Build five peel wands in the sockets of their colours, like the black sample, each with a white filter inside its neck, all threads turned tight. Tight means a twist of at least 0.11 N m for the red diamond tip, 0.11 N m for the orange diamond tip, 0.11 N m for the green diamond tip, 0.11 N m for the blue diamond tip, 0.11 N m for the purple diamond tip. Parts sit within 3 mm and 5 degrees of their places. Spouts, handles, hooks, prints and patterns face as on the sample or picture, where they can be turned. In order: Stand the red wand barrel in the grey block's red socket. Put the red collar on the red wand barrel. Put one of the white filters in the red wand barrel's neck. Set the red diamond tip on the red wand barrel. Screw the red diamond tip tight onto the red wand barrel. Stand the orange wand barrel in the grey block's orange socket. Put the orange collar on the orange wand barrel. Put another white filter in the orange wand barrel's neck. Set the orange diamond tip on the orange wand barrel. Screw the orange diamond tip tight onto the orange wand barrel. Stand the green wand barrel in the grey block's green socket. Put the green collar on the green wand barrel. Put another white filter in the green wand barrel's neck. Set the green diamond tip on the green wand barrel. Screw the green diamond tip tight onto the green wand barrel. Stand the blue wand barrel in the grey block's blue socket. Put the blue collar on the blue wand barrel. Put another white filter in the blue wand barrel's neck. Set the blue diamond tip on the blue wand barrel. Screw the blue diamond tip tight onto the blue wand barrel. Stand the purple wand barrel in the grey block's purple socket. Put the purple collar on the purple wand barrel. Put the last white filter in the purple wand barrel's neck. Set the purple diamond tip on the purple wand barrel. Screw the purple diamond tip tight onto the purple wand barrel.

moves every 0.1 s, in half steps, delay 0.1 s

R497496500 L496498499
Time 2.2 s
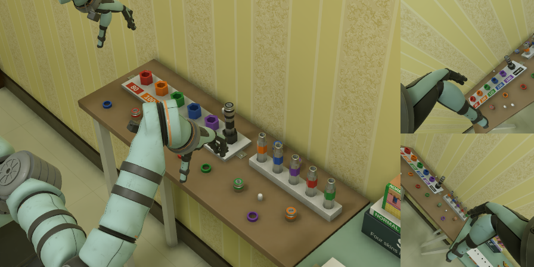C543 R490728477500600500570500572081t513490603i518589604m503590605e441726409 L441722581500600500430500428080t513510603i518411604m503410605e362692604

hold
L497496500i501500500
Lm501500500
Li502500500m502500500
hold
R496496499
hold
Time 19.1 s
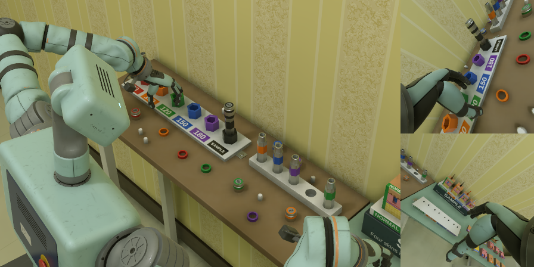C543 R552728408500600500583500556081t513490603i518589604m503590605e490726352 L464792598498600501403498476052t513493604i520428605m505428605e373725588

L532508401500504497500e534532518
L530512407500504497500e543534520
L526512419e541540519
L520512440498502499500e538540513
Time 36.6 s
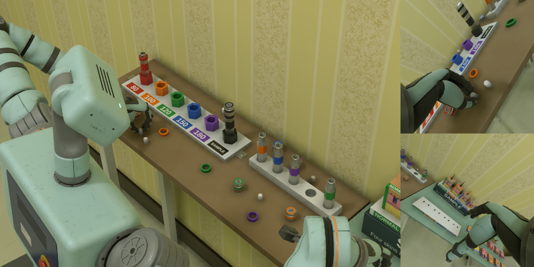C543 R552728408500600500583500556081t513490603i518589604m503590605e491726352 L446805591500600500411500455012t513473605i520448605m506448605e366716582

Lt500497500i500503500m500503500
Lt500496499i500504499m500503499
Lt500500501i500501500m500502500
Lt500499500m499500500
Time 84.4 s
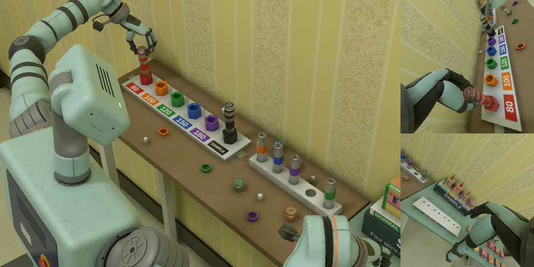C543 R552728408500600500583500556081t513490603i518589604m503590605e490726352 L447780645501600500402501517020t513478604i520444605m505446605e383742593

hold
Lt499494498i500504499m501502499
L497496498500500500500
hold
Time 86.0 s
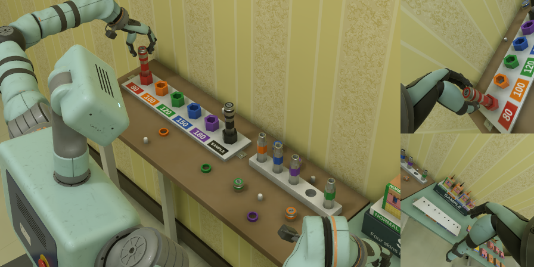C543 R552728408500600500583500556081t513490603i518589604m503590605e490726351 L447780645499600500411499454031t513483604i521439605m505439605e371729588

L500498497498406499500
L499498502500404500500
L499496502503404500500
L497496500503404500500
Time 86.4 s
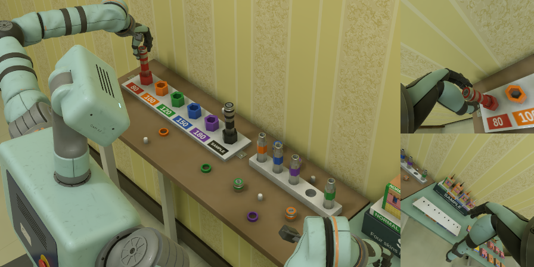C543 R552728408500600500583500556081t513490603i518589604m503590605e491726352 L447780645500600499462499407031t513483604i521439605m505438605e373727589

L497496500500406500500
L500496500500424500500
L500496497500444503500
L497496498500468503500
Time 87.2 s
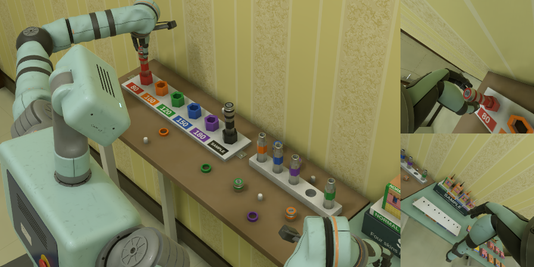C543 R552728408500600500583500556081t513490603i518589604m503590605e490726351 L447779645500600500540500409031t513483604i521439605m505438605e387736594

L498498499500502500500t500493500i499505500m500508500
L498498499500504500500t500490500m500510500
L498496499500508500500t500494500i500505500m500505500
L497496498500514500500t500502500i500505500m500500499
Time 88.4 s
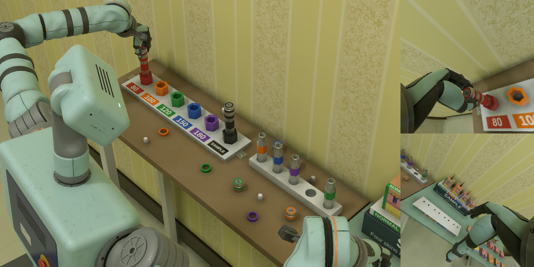C543 R552728408500600500583500556081t513490603i518589604m503590605e490726351 L447780645499600499462499408020t514477604i520444605m506445605e372727588

L499496502501590498500m499506498
L499496502501590498500
L498496499500592500500
L498496499500592500500
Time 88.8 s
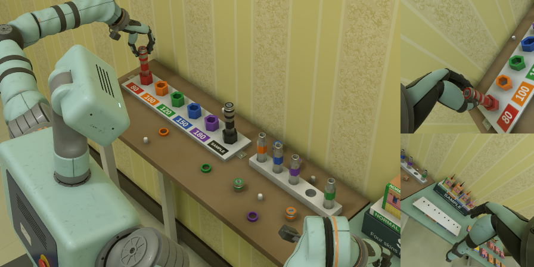C543 R552728408500600500583500556081t513490603i518589604m503590605e490726352 L447780645500600500408499460020t514477604i520444605m505445605e372730589

L500498497500576500500
L500498497500556500500
L498496496500530500500t498490497
L498496496500510500500t498492498i499504499m501504499
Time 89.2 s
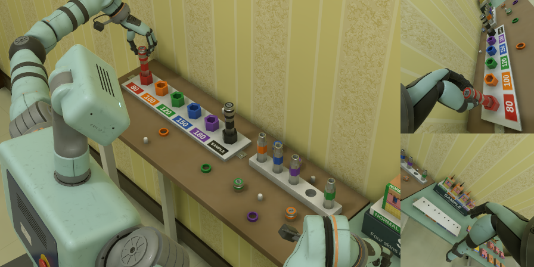C543 R552728408500600500583500556081t513490603i518589604m503590605e490726352 L447780645500600500401500516020t514477604i520444605m505445605e382742593

Lt498494498i499503499
hold
Li500503499
hold
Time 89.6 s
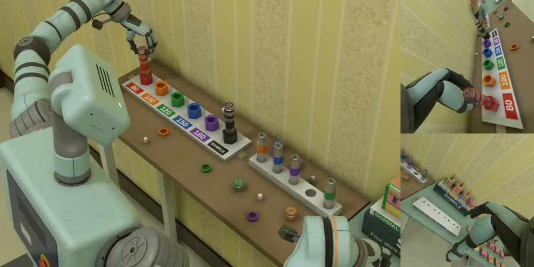C543 R552728408500600500583500556081t513490603i518589604m503590605e490726351 L447780645500600499402500520021t512478604i520444605m506445606e384742593

hold
L497494498
hold
hold
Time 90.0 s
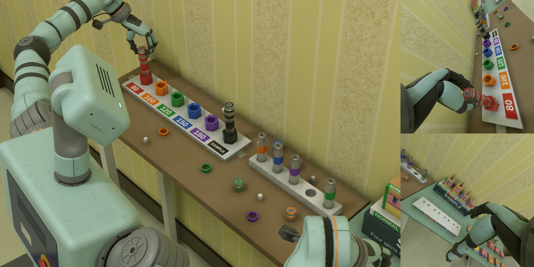C543 R552728408500600500583500556081t513490603i518589604m503590605e490726351 L447780645500600499402500520021t512478604i520444605m506445606e384742593

L498496499500498500500t500494499i499502500m500503499
L500496497500494500500t500498500i500501500m500501500e496490499
L500494497502490501500t500501500i500499500m500499500
L497494498502484501500t500501500m500499500
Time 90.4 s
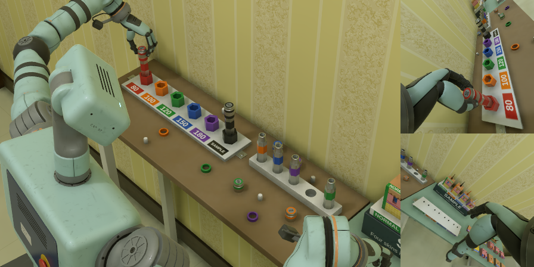C543 R552728408500600500583500556081t513490603i518589604m503590605e490726351 L447780645500600499402500518021t512479604i520444605m506445606e383741593

L497496498500466500500t500502500i500498500m500498500
L500498497498444499500t500502500i500497500m500498500
L498496499500422500500t500504500i500496500m500496500
L498496499502406501500t500502500
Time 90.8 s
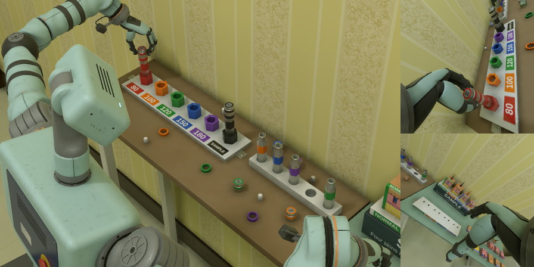C543 R552728408500600500583500556081t513490603i518589604m503590605e490726351 L447780645499600499400499492026t512481604i520442605m506443606e376737591

L498498496501398498500
L499498494500398497500m500498500
L501496498500398500500m500498499
L500496503500400500500
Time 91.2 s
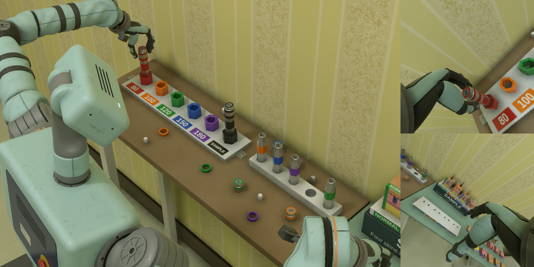C543 R552728407500600500583500556081t513490603i518589604m503590605e490726352 L447780645499600499432499427031t512483604i520439605m506439606e371725587

L498496503503416500500
L499494502503440500500t501500500
L498496499503468500500
hold
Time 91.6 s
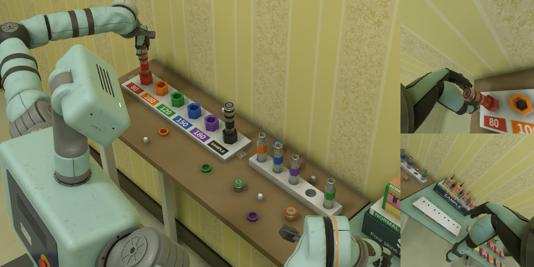C543 R552728408500600500583500556081t513490603i518589604m503590605e490726352 L447779645500600500486500401032t512483604i520439605m506438605e375729590

L497496498500498500500
hold
Lt500497500i500503500m500502500
L500498500500502500500t500492500i500505500m500508500
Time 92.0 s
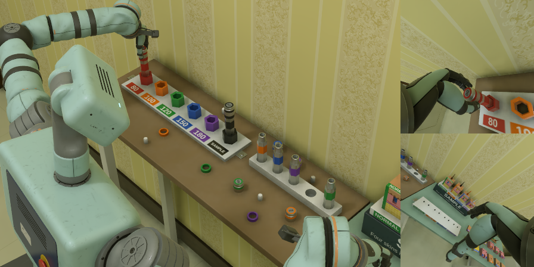C543 R552728408500600500583500556081t513490603i518589604m503590605e490726351 L447779645500600500491500400032t513483604i520439605m506438605e376730590

L498498499500506500500t500490500i500505500m500511500
L498498499500510500500t500496500i500505500m500505500
L498496499500514500500t500500499i500501500m499500500
L498498499500530500500t500492498i499504499m499503498
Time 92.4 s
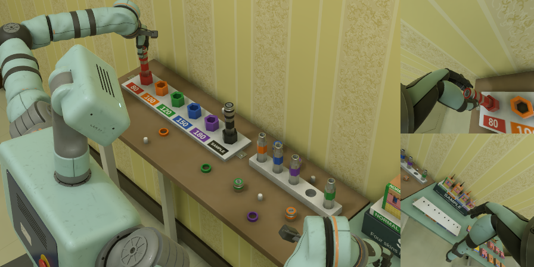C543 R552728408500600500583500556081t513490603i518589604m503590605e490726351 L447779645500600500487500401022t513478605i520443606m506444606e376729590

L498498499500550500500t501484495i499506498m499506497
L497498498497574500500t501486496
L497498498497594500500t501485496i499507498m500506498
L497496500500602497500t501485496i499508498m500508498
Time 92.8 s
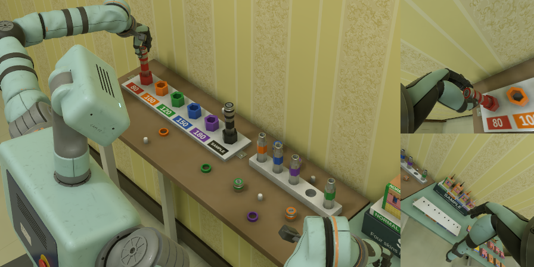C543 R552728408500600500583500556081t513490603i518589604m503590605e490726351 L447780645499600499452499412019t513476604i520444605m505444605e372726588

L499496502501604498500t501483495i499509498m500509497
L499496502501604498500
L498496499500602497500t500483494
L500496497500592497500i498509497m500508497
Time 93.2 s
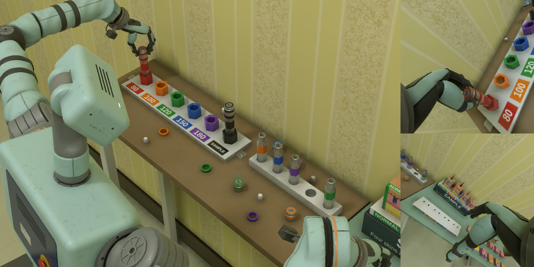C543 R552728408500600500583500556081t513490603i518589604m503590605e490726352 L447780645499600500408499461019t514476604i521444605m505445605e373732589

L500496497500580500500
L501496496502566501500
L499496494502554501500t495484495
L499496494500542503500
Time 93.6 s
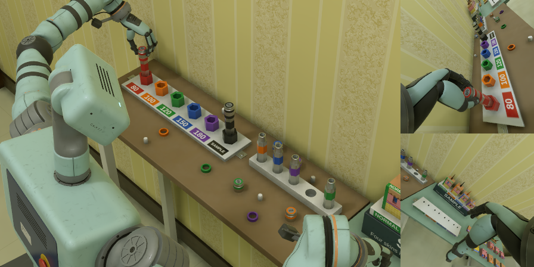C543 R552728408500600500583500556081t513490603i518589604m503590605e490726352 L447780646501600500405501530018t518476604i520443605m504446605e387742594

L499496494500530503500
L496496495500520503500t492483494m501506497
L498496496502514501500
Lt491483494e516504502
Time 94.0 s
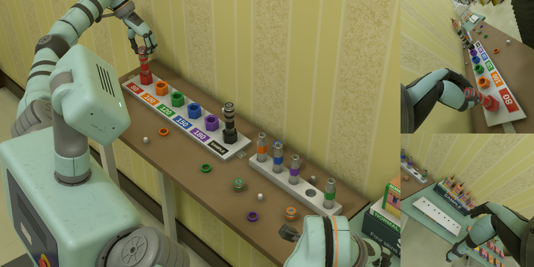C543 R552728408500600500583500556081t513490603i518589604m503590605e490726351 L447780645501600499414501552018t518476604i519444605m504446605e397743595

hold
Lt490484494i499508498
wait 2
L498496499500500500500t495492498i500504499m500504499
L498496499500498500500t501500500i500500499m500501500
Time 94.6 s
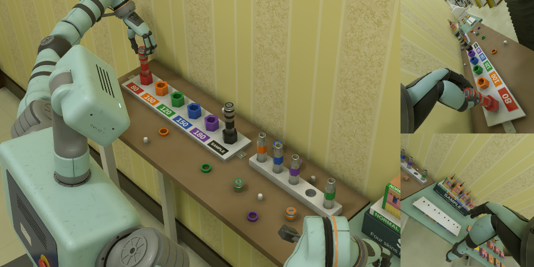C543 R552728408500600500583500556081t513490603i518589604m503590605e490726352 L447780645500600500416500554018t517476604i520444605m505445605e398744596

Lt500501500i500499500m500499500
Lt499502500i500498500m500498500
Lt499502500i500498500m500498500
L498494496t499503500i500497500m500497500
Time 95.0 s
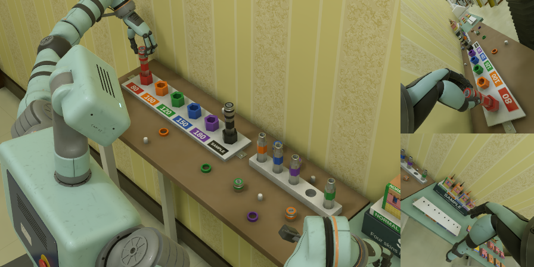C543 R552728408500600500583500556081t513490603i518589604m503590605e490726352 L447780645500600500415500553021t519477604i520443605m504444605e398744596

L498490496t497510500i500492500m500492500
L498482499500502500500t496514500i500487500m501486500
L501470496500500500500t496513500
L506462489500492500500t497508500i500493500
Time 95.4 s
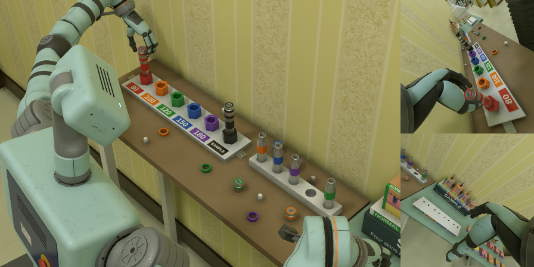C543 R552728408500600500583500556081t513490603i518589604m503590605e490726352 L447778645500600500415500553037t516486605i520435605m505436605e398743596

L521462473502486501500m500497500
L538468453500484500500
L554476436498482499500e464506495
L566484422498482499500
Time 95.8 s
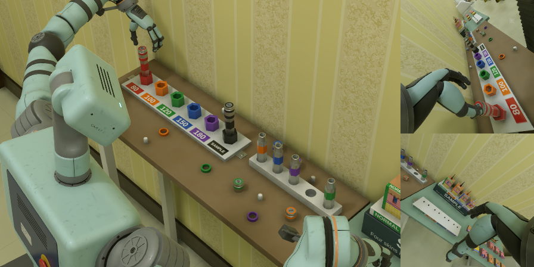C543 R552728408500600500583500556081t513490603i518589604m503590605e490726352 L452771640500600500411499546052t513494605i520428605m505428605e392741595

L571492416498482499500
L573494414498482499500
L573496417498482499500
L573498417500482497500
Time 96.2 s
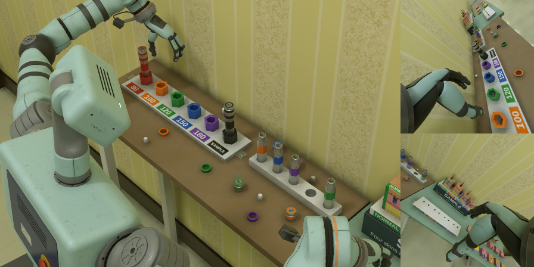C543 R552728408500600500583500556081t513490603i518589604m503590605e491726352 L467769622499600500406499533053t513494605i520428605m505428605e387741594

L573500414500482497500
L571502416498482499500
L573502417498482499500
L574502416500482497500
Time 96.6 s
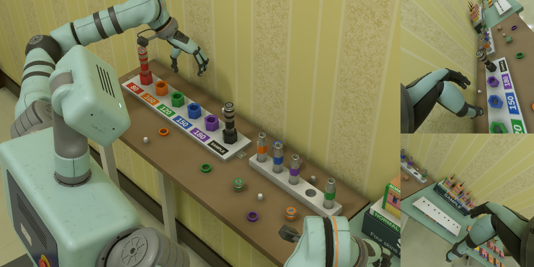C543 R552728408500600500583500556081t513490603i518589604m503590605e490726352 L483769604499600500402499520053t513494605i520428605m505428605e392742595

L573502417501482498500
L573502417500482500500
L570504418498484499500
L570504418500484497500
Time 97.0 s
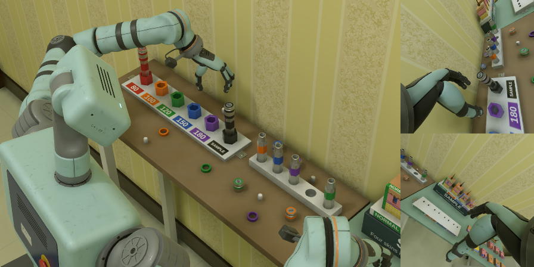C543 R552728408500600500583500556081t513490603i518589604m503590605e490726352 L499771586499600500400499506053t513494605i520428605m505428605e406744596

L570506418500482497500
L569506419498482499500
L565508424500482500500
L558510431501482498500
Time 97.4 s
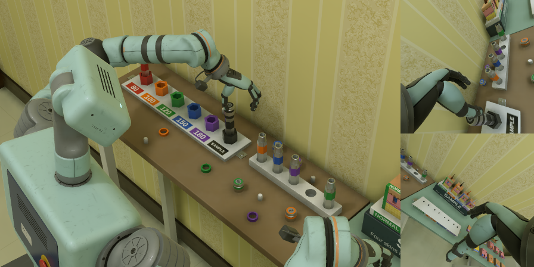C543 R552728407500600500583500556081t513490603i518589604m503590605e490726352 L515773568499600500400499493053t513494605i520428605m505428605e424745592

L543510447500484497500
L528510466500488497500
L513510482500492500500
L503508492
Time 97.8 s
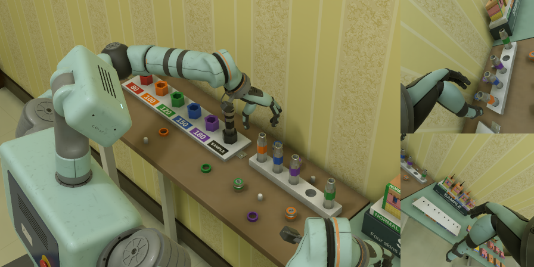C543 R552728407500600500583500556081t513490603i518589604m503590605e490726352 L526776556500600500402500481053t513494605i520428605m505428605e438746587

L498506499
hold
hold
hold
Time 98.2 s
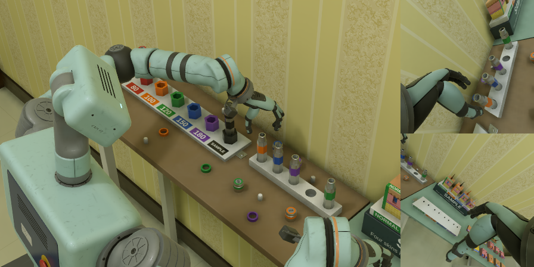C543 R552728407500600500583500556081t513490603i518589604m503590605e490726352 L527777555499600500402499480053t513494605i520428605m505428605e439747586

hold
hold
L496496502
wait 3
L497512500t499494500i500506500m500506500
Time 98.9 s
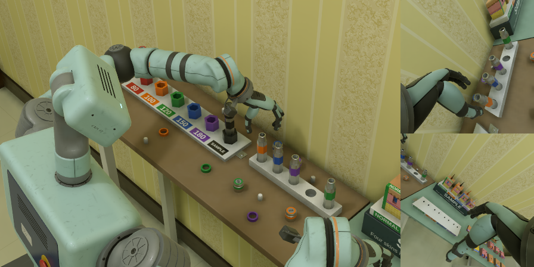C543 R552728407500600500583500556081t513490603i518589604m503590605e490726351 L526777555499600500402499480053t513494605i520428605m505428605e439747586

L494530501500498497500t499488500i500512500m500511500
L494544501t500488500i500512500m500512500
L494552501t500489500i500512500m500512500
L496552499500498500500t500490500i500512500m500512500
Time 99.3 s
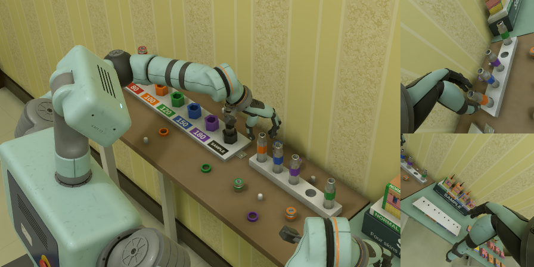C543 R552728407500600500583500556081t513490603i518589604m503590605e490726351 L526785555500600500402500479032t513483605i520439605m505439605e438750586

L497546500t500490500i500511500m500511500
L497532500t500490500i500505500m500505500
L497520500t500499499i499502499m500500499
Lt501496498i499504498m500500499
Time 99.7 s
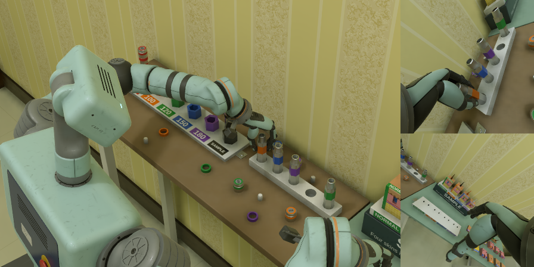C543 R552728407500600500583500556081t513490603i518589604m503590605e490726351 L526794555500600500402500478016t512476605i521446606m505449606e437756585

Lt502492497i498507498m500503499
Li499506498m500503499
Lt502491498i499507498m500503499
hold
hold
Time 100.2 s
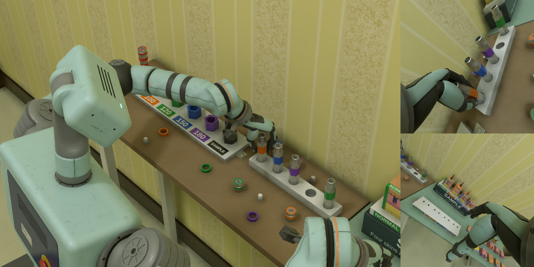C543 R552728407500600500583500556081t513490603i518589604m503590605e490726352 L526795555500600500402500478015t512476604i520447605m505450605e437757585

L497492500
L497482500
L496466499
L491452498
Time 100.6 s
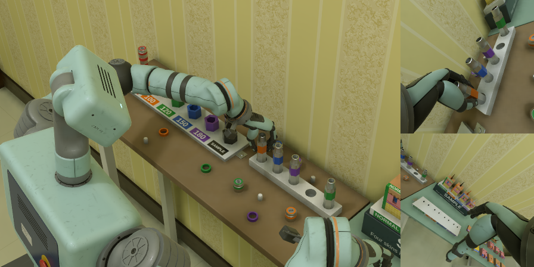C543 R552728407500600500583500556081t513490603i518589604m503590605e490726352 L526793555500600500402500478015t512476604i521447605m505450604e437756585

L478440496
L462432497
L442436511e460468523
L425446529
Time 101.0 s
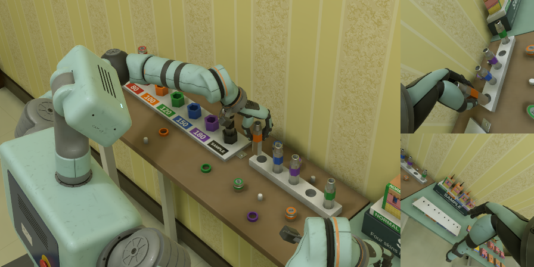C543 R552728407500600500583500556081t513490603i518589604m503590605e490726351 L523784555501600500402501478015t512476604i521447605m505450604e435749588

L418460548
L417472563
L421480571
L425486576
